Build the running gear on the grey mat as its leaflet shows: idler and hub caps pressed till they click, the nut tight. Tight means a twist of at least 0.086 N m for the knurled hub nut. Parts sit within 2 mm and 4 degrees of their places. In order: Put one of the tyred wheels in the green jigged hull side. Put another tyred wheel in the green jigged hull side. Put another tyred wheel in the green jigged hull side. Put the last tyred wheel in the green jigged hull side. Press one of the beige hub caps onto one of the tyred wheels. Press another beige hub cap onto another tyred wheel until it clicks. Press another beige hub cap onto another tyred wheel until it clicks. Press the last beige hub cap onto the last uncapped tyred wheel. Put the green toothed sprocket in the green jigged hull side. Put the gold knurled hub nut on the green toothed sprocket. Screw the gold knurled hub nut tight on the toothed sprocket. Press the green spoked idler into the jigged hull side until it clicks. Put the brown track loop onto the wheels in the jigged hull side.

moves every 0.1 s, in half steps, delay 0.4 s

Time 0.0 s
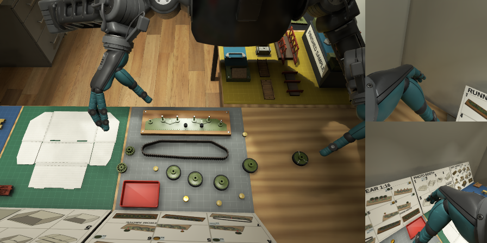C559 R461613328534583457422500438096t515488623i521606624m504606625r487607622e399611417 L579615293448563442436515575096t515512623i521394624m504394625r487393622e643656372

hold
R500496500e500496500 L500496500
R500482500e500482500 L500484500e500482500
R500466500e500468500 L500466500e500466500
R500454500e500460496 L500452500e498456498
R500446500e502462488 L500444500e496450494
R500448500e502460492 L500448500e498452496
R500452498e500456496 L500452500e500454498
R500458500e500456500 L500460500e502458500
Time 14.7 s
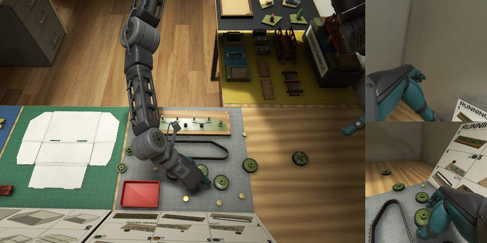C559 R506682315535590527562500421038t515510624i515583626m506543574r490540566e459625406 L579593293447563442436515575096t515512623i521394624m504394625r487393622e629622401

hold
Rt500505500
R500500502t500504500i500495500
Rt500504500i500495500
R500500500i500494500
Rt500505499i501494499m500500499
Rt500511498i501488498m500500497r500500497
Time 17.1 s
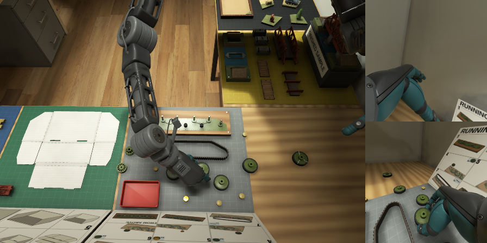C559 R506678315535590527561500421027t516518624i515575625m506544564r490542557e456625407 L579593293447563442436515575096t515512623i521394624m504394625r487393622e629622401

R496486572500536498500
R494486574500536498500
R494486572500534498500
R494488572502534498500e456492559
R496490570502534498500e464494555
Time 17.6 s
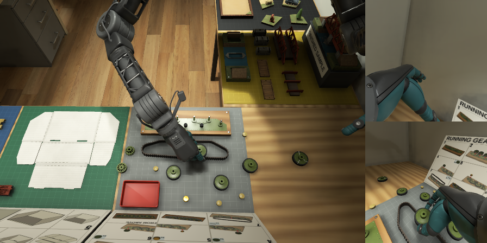C559 R504672330540590516537500407027t516517624i515575625m506545563r490543556e434631425 L579593293447563443436515575096t515512623i521394624m504394625r487393622e629622401

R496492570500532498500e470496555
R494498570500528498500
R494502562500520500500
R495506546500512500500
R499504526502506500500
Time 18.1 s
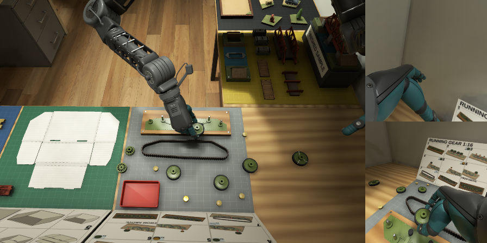C559 R502668349544590503506500400027t516517624i515575625m506545563r490543556e421630442 L579593293447563442436515575096t515512623i521394624m504394625r487393622e629622401

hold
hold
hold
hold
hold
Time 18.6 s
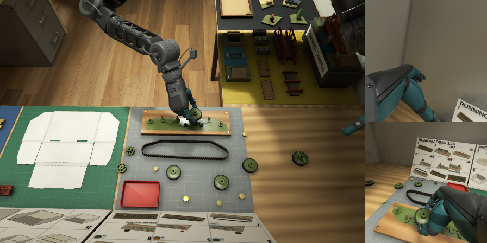C559 R501669363544590495489500401027t516517624i515575625m506545563r490543556e416630453 L579593293447563443436515575096t515512623i521394624m504394625r487393622e629622401

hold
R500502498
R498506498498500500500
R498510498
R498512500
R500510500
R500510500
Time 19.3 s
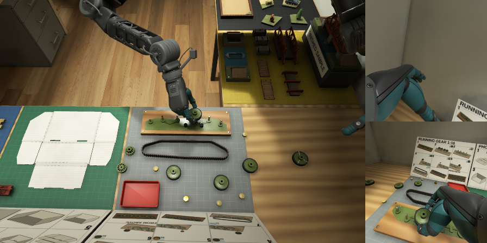C559 R501669363544590495489500401027t516517624i515575625m506545563r490543556e416630453 L579593293447563442436515575096t515512623i521394624m504394625r487393622e629622401

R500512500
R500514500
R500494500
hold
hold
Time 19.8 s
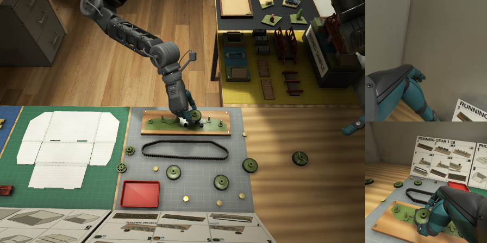C559 R501671363544590495489500401027t516517624i515575625m506545563r490543556e416630453 L579593293447563442436515575096t515512623i521394624m504394625r487393622e629622401

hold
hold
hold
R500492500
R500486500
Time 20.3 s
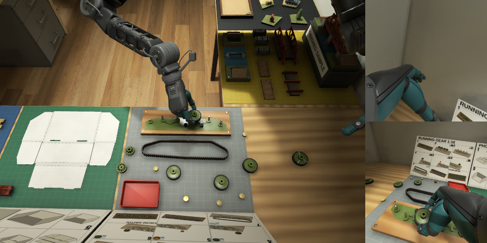C559 R501671363544590495489500401027t516517624i515575625m506545563r490543556e416630453 L579593293447563442436515575096t515512623i521394624m504394625r487393622e629622401

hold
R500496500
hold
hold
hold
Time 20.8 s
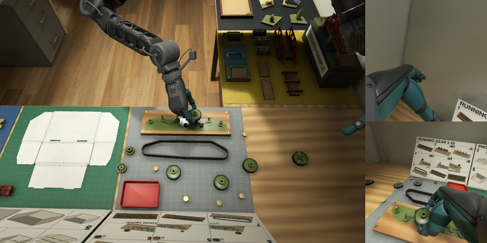C559 R501670363544590495489500401027t516517624i515575625m506545563r490543556e416630453 L579593293447563442436515575096t515512623i521394624m504394625r487393622e629622401

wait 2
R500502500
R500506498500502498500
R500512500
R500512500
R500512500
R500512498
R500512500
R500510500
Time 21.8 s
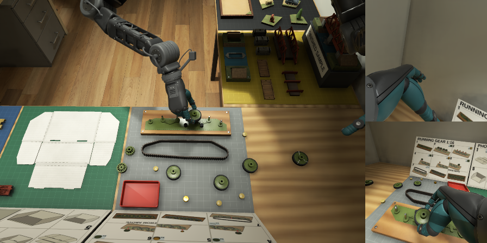C559 R501671363545589494488500401027t516517624i515575625m506545563r490543556e416630453 L579593293447563442436515575096t515512623i521394624m504394625r487393622e629622401

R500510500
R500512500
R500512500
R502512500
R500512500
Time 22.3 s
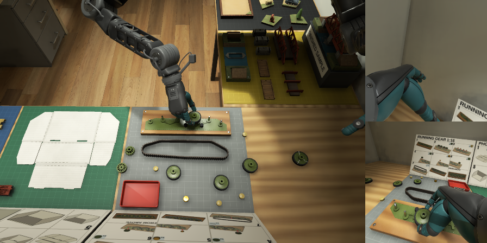C559 R501674363545589494488500401027t516517625i515575625m506545563r490543556e417631454 L579593293447563442436515575096t515512623i521394624m504394625r487393622e629622401

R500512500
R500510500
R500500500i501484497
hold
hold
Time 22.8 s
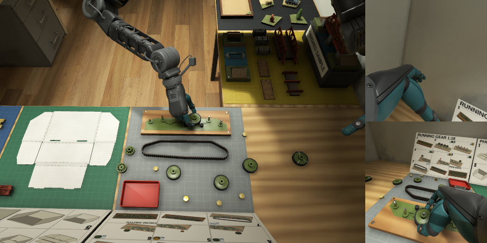C559 R501677363545589494488500401027t515517625i515575625m506545563r490543556e417632455 L579593293447563442436515575096t515512623i521394624m504394625r487393622e629622401

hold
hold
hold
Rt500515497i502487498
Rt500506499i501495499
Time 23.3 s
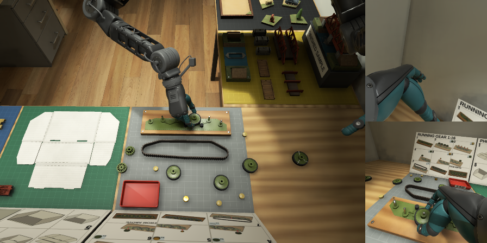C559 R501677363545589494488500401027t516517625i514575625m506545563r490543556e417632455 L579593293447563442436515575096t515512623i521394624m504394625r487393622e629622401

R500500500t500499500i500501500
Rt500497500i500503500
Rt500495500i500504500
Rt499494500i500507500m500499504r500499504
Rt499496500i500505500m500499507r500498506
Rt499499500i500502500m500499507r500498507
Rm500500506r500499505
Rm500500504r500500504
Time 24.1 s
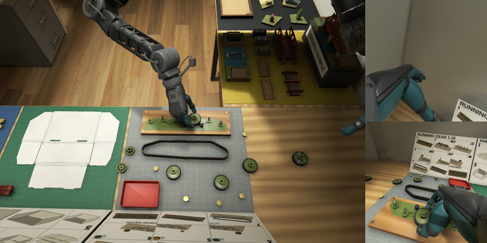C559 R501677363545589494488500401033t516514624i515578625m506545563r490543556e417632455 L579593293447563442436515575096t515512623i521394624m504394625r487393622e629622401

R502496500
R504476496
R508456490i500501500m500500501
R529460465500492500500
R554476440500484500500
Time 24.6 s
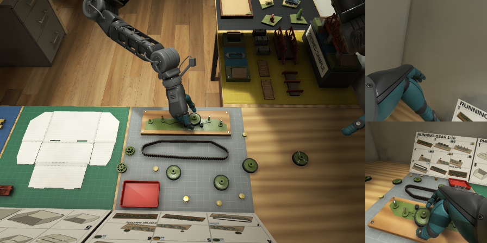C559 R501677363545589494488500401037t515511624i515583625m506543573r490540565e417632455 L579593293447563442436515575096t515512623i521394624m504394625r487393622e629622401

R572492424500480500500
R574502420500480500500
R572510422500482502500
R572510422500482500500
R572510422500480500500
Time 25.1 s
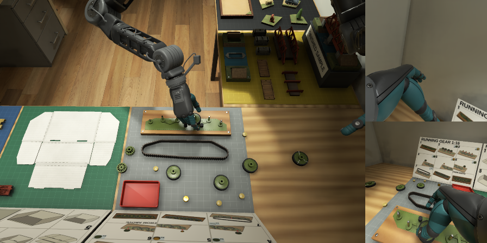C559 R507670356545589497494500400038t515511624i515583625m506543574r490541566e422634446 L578593293447563442436515575096t515512623i521394624m504394625r487393622e629622401

R570510422498482500500
R570512426498484500500
R570514430500486500500
R556516446500490500500e569480452
R539512465498494500500
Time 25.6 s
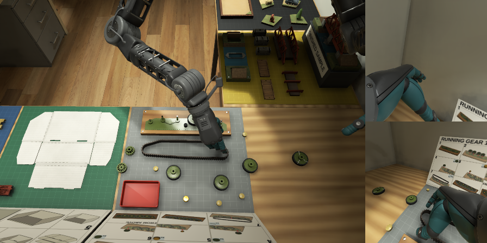C559 R526671335545589506512501401038t515511624i515583625m506543574r490541566e442638425 L579593293448563442436515575096t515512623i521394624m504394625r487393622e629622401

R516508484
R506504494
hold
hold
hold
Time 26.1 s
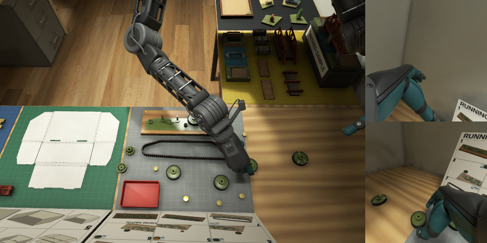C559 R542675320544589511524501403038t515511624i515584625m506543574r490541566e461634411 L579593293448563442436515575096t515512623i521394624m504394625r487393622e629622401

R500502502
R502506502
R504508502
R506510502
R506510502
R506510502
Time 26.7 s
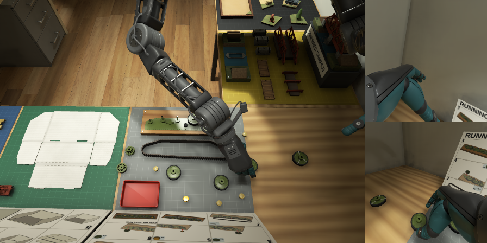C559 R543676319544589511523500403038t515511624i515584625m506543574r490541566e462634411 L579593293447563442436515575096t515512623i521394624m504394625r487393622e629622401

R506510500
R506512500
R506512502
R504510502
R504510502
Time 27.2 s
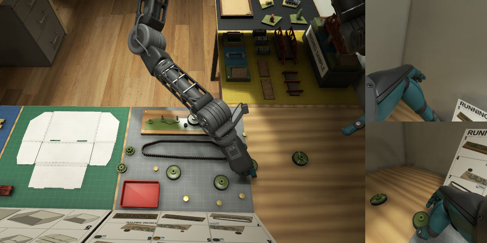C559 R544678319544589511523500403038t515511624i515584625m506543574r490541566e463635411 L579593293447563442436515575096t515512623i521394624m504394625r487393622e629622401

R504512502
R502512500
R500510500
R500510500
R502512500
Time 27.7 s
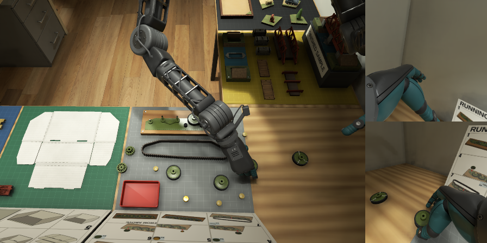C559 R546681320544589511523500403038t515511624i515584625m506543574r490541566e465635411 L579593293447563442436515575096t515512623i521394624m504394625r487393622e629622401

R500500502
hold
hold
hold
R502500500
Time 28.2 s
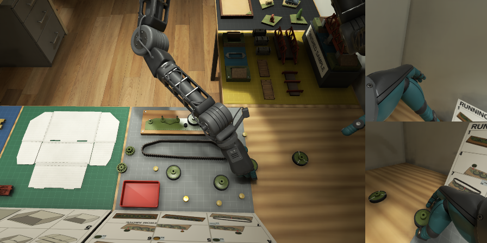C559 R546683319544589511523500403039t516509624i515584625m506543574r490541566e466636411 L578593293447563442436515575096t515512623i521394624m504394625r487393622e629622401

hold
Rt499505500i500495500
Rt500505500
Ri500495500
Rt500504500i500495500
Rt500504500i501495500
Ri501495500
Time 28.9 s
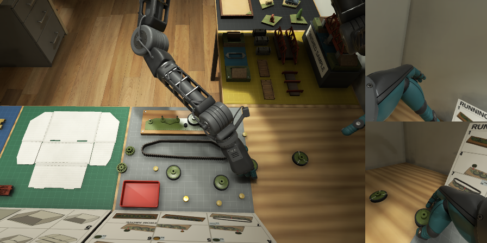C559 R546682320544589511523500403036t515511624i515581625m506543574r490541566e465636411 L579593293447563442436515575096t515512623i521394624m504394625r487393622e629622401

R500500500t499500500i501500500
Rt500507499i500494499m500500499r500500499
Rt501514498i501488498m500500497r500500497
Rt501518497i501483497
Ri502484497m500500497r500500497
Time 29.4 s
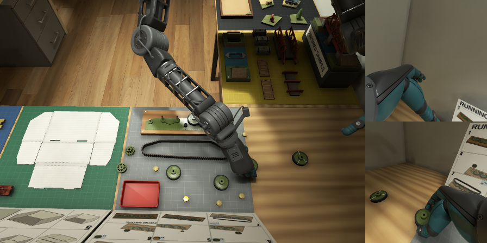C559 R546682320544589511523500403030t515514625i515575625m506543574r490541566e466636411 L579593293447563442436515575096t515512623i521394624m504394625r487393622e629622401

Rt501518497i502482496m500500497r500500497
R500498500m500500497
Rm500500497r500500497
hold
Rm500500497r500501497
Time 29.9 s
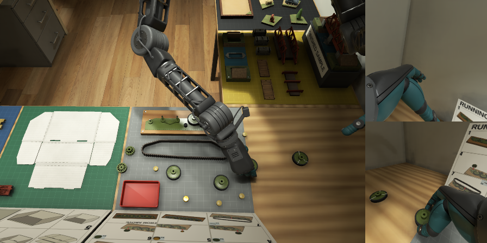C559 R546682320544589511523500403028t516516624i515574625m506543570r490541562e465636411 L579593293447563442436515575096t515512623i521394624m504394625r487393622e629622401

hold
Rm500500497r500501498
hold
R500494500
R496472506m500501499r500501499
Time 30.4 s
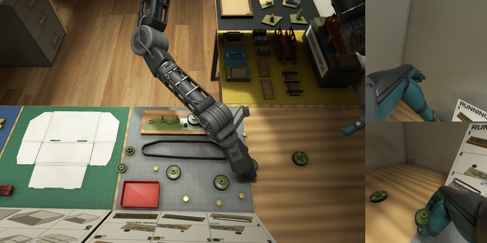C559 R546682320544589511523500403028t516516624i515574625m506543566r490541558e465636411 L579593293447563442436515575096t515512623i521394624m504394625r487393622e629622401

R488452516
R465454545
R446468572
R435478586
R435480588
R435482588
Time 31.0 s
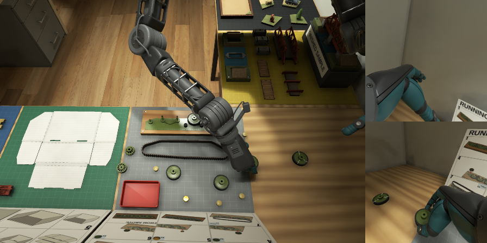C559 R545677321544589511523500403028t516516624i515574625m506544563r490543556e462635412 L579593293447563442436515575096t515512623i521394624m504394625r487393622e629622401

R435484588502502500500e412488567
R435490588
R438496582
R452504563502498498500
R467506541
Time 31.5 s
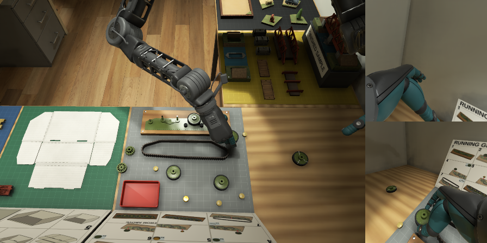C559 R529669342543590510523499403028t516516624i515574625m506544563r490543556e439638427 L579593293447563442436515575096t515512623i521394624m504394625r487393622e629622401

R485504520
R496502506500500500500
hold
hold
hold
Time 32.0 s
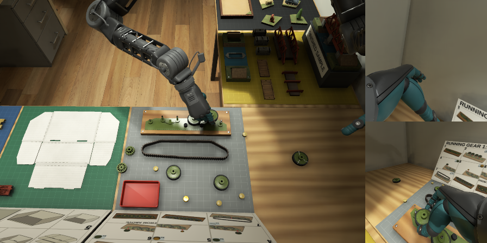C559 R515669361544589510523500403028t516516624i515574625m506544563r490543556e422633442 L579593293447563443436515575096t515512623i521394624m504394625r487393622e629622401

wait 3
R498506500502500494500
R498510500502500490500
R498512500502500492500
R498510500
R500510500
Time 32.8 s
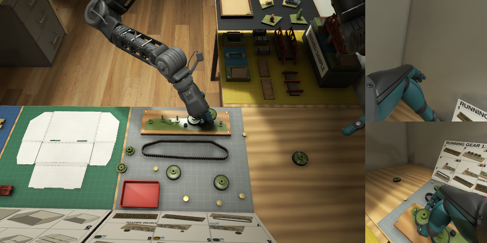C559 R515669362544589510523500403028t516516624i515574625m506544563r490543556e422632443 L579593293447563442436515575096t515512623i521394624m504394625r487393622e629622401

R500510500
R500512500
R500512500
R500510500
R500510500
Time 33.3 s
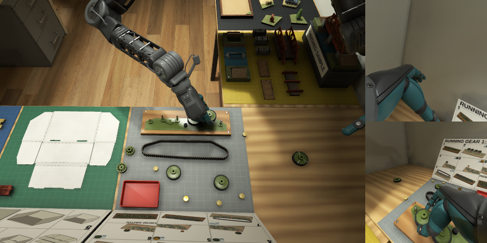C559 R514672362548587511523500403028t516516624i515574625m506544563r490543556e421633445 L579593293447563442436515575096t515512623i521394624m504394625r487393622e629622401

R500510500
R500510500
R500510500
R500512500
R500510500
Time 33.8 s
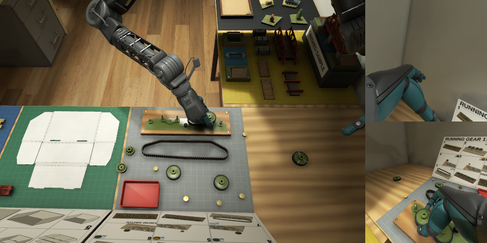C559 R514675361548587511523500403028t516516624i515574625m506544563r490543556e422634445 L579593293447563442436515575096t515512623i521394624m504394625r487393622e629622401

R500508500
R500506500
R500500500
hold
hold
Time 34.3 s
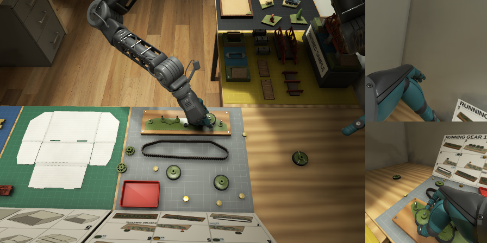C559 R514677361548587511523500403028t516516624i515574625m506544563r490543556e422635446 L579593293447563442436515575096t515512623i521394624m504394625r487393622e629622401

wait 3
Rt500516497i502485497m500501500
R500500502t500507499i501494499
Rt500499500i500501500m500499500
Rt500497500i500503500m500499500
Rt500495500i500504500
Rt500494500i500507500m500499504r500499504
